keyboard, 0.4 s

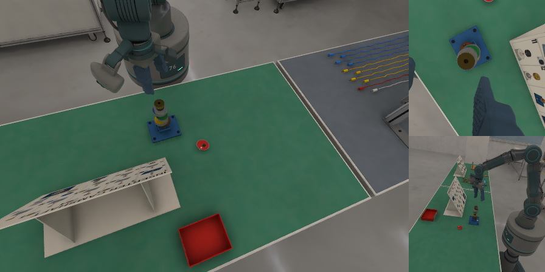R -126 475 404, -1 100 1, -38 0 -93, 70. Base. Camera 746, 6 88 47, 100 -7 0

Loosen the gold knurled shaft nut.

> a10 f32 w6 e38
